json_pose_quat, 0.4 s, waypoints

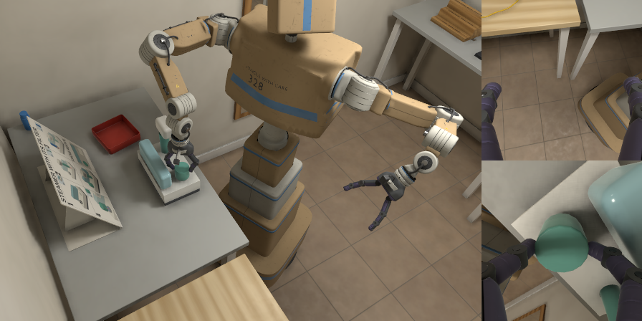R 395 -168 122, 0 0 -100, 45 -89 0, 50, tips 0 -33 146, 0 33 147. L 270 451 269, 53 -42 -73, -54 -84 9, 126, tips 0 75 146, 0 -74 147. Base. Camera 1117 474 1320, -56 -31 -76, -56 83 7
{"right": {"position": [0.395, -0.168, 0.122], "rotation": [0.000, 0.973, 0.230, -0.002], "gripper": 0.050, "thumb": [0.000, -0.033, 0.146], "index": [0.000, 0.033, 0.147]}, "left": {"position": [0.270, 0.451, 0.269], "rotation": [0.143, 0.897, -0.249, 0.337], "gripper": 0.126, "thumb": [0.000, 0.075, 0.146], "index": [0.000, -0.074, 0.147]}, "base": [0.000, 0.000, 0.000]}

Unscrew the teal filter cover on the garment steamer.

{"right": {"position": [0.395, -0.168, 0.123], "rotation": [0.001, 0.987, 0.159, -0.002], "gripper": 0.057, "thumb": [0.000, -0.038, 0.146], "index": [0.000, 0.037, 0.147]}, "left": {"position": [0.269, 0.451, 0.269], "rotation": [0.142, 0.897, -0.249, 0.337]}, "base": [0.000, 0.001, 0.001]}
